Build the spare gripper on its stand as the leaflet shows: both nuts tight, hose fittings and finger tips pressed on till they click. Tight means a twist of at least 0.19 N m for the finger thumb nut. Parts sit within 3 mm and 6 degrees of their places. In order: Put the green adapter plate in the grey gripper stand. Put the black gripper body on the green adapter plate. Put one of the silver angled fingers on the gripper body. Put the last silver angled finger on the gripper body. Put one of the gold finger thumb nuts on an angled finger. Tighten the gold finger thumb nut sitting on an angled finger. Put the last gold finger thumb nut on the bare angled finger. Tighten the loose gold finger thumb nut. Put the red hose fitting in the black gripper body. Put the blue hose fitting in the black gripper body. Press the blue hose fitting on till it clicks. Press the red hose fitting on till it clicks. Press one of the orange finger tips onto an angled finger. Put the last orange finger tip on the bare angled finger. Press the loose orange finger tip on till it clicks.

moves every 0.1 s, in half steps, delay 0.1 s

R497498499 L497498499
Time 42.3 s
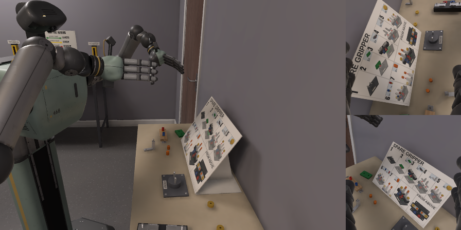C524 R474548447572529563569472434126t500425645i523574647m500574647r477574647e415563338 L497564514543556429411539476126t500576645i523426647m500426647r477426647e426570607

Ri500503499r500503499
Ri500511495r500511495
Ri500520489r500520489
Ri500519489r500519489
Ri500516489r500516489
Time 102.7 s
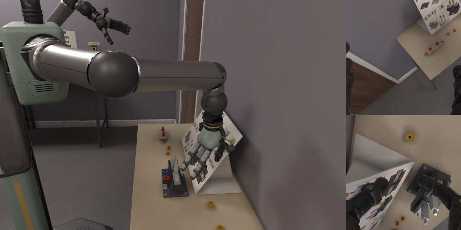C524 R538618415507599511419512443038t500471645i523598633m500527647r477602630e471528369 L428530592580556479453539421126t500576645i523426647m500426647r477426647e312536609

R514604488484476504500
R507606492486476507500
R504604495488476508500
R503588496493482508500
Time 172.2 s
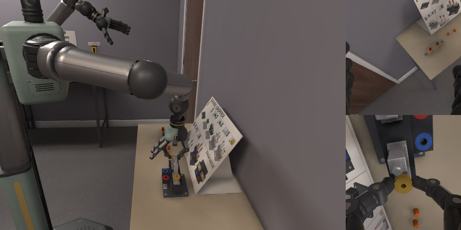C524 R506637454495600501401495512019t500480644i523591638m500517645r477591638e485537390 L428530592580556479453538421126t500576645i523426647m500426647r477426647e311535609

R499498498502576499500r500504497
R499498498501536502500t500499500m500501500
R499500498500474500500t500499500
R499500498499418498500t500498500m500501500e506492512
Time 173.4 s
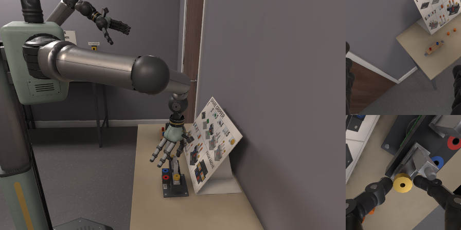C524 R507636454497600497434495425025t500477644i523602629m500520647r477601630e487534393 L428530592580556479453538421126t500576645i523426647m500426647r477426647e311535609

R498500496500528500500t500502500i500502498m500496499r500502499
R498500496500582500500t500506498i500502498m500489496r500497502
R498500496500608500500t500512496i500498502m500482493r500494505
R499498498500612500500i500495504r500494505e495510491
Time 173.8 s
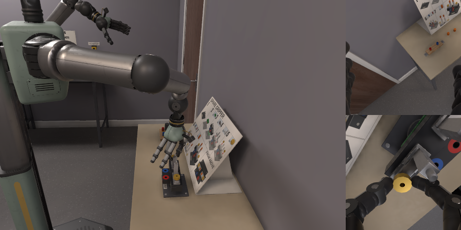C524 R506636454496600497425495434020t500478645i523598633m500517646r477601631e487535393 L428530592580556479453538421126t500576645i523426647m500426647r477426647e311535609

R499498498503610501500t500513496i500495504m500483493r500494505
R499498498503610501500t500509497i500497502m500487495r500496503
R499498498500610500500t500503499i500501499m500495498r500500499e495506491
R499498498500604500500t500499500i500503498m500499500r500504497
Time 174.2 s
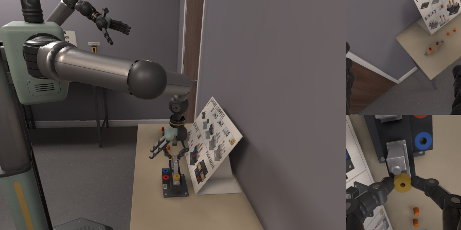C524 R506636454495600501401495512019t500480644i523593638m500516646r477593637e485537390 L428530592580556479453538421126t500576645i523426647m500426647r477426647e311535609

R499498498500576500500m500500499r500504497
R499500498501538502500t500498500m500500499
R499500498500474500500t500498500
R499500498500418500500t500497500m500501500
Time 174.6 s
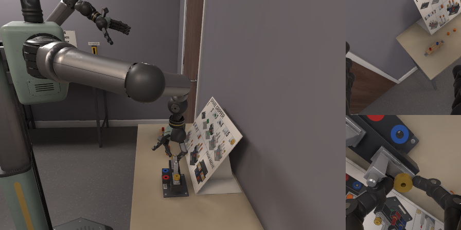C524 R506636454496600503422495563023t500478645i523594637m500519646r477597634e484538388 L428530592580556479453538421126t500576645i523426647m500426647r477426647e311535609

R499498498500392500500t500498500e508490516
R497498499500390500500t500499500
R497498499499390498500
R497500499499388498500t500501501i500508493m500500501r500506495e510488520
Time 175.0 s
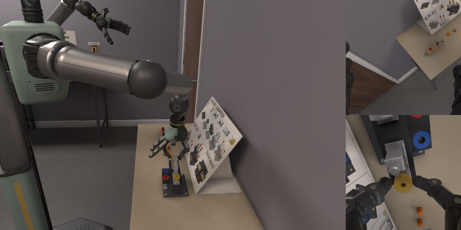C524 R506636454495600500400495497026t500476645i523594636m500520646r477597634e486537391 L428530592580556479453538421126t500576645i523426647m500426647r477426647e311535609

R499500498499388498500t500504501m500498501
R499498498500396500500t500505500
R497498499500424500500t500504499m500495499r500501499
R497498499500464500500t500508497i500501499m500488496r500496503
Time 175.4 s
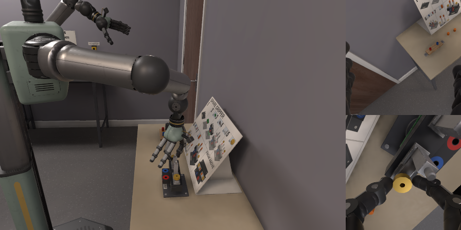C524 R507637454496600497434495425023t500478645i523599633m500519647r477602630e487534393 L428530592580556479453538421126t500576645i523426647m500426647r477426647e311535609

R499498498500528500500t500511496i500497502m500483493r500494505e502496504
R499498498500582500500t500509496i500494504m500485494r500494505
R499498498502606499500t500509497i500495504m500486495r500494505
R497498499502612499500i500497502r500493505
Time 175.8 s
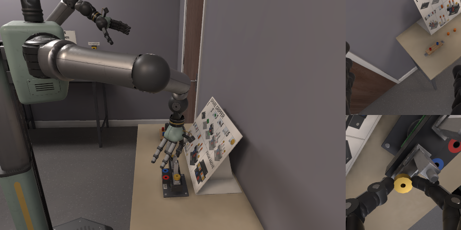C524 R507637454496600497425495434019t500480645i523593637m500517646r477597634e487534394 L428530592580556479453538421126t500576645i523426647m500426647r477426647e311535609

R497498499501612502500t500509497m500485494r500493505
R499498498501610502500t500507498m500489496r500496503e494506488
R499498498500612500500t500503499m500496499r500502499
R500496500500606500500t500499500m500501500r500504497
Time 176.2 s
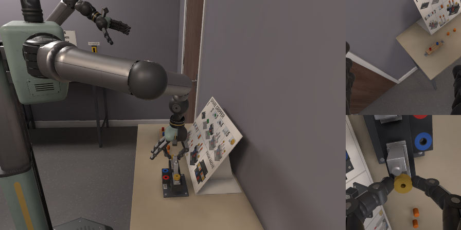C524 R506637454495600501401495511019t500480645i523590639m500517646r477590639e485537390 L428530592580556479453538421126t500576645i523426647m500426647r477426647e311535609

R497498499502576499500i500499501
R499498498502536499500t500499500
R499498498500472500500t500499500i500501500m500500499
R499498498498418501500t500497500m500502500e508488516
